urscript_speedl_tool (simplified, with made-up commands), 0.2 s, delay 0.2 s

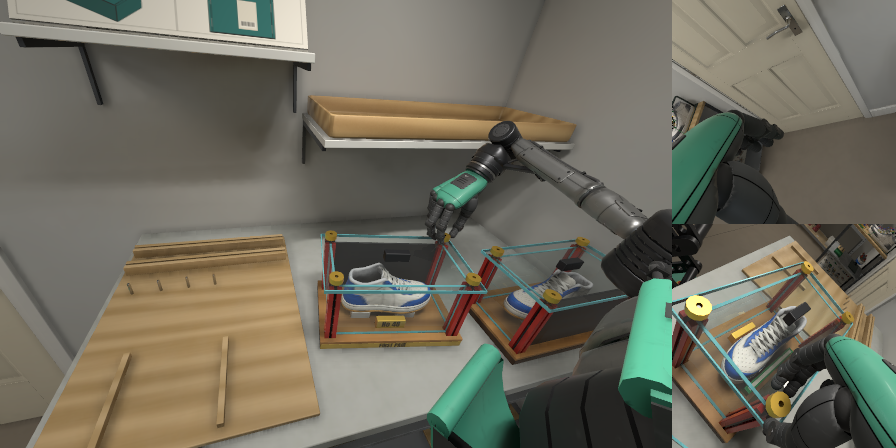R 269 315 507, 1 100 0, -91 1 -42, 28, tips 15 25 125, 24 68 126, 6 68 126, -10 40 66, -21 39 60. L -575 72 -87, 0 100 0, 66 0 -75, 96, tips 15 12 123, 21 -106 124, 4 -106 125, -13 -107 122, -28 -104 102. Base. Head -42 26. Camera 493, 5 52 85, 100 -9 0

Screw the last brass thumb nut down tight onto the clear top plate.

right: speedl(in_tool([-0.002, 0.000, 0.000, 0.00, 0.00, 0.16]), a=5)
right: rq_move(244)
right: set_thumb([0.000, 0.000, 0.000])
right: set_index([0.000, -0.012, -0.002])
right: set_middle([0.000, 0.000, 0.000])
right: set_ring([0.000, 0.000, 0.000])
right: set_little([0.000, 0.000, 0.000])
left: speedl(in_tool([0.000, 0.000, 0.000, 0.00, 0.00, 0.00]), a=5)
left: rq_move(0)
left: set_thumb([0.000, 0.000, 0.000])
left: set_index([0.000, 0.000, 0.000])
left: set_middle([0.000, 0.000, 0.000])
left: set_ring([0.000, 0.000, 0.000])
left: set_little([0.000, 0.000, 0.000])
set_base([0.000, 0.000, 0.00])
set_head([0.00, 0.00])
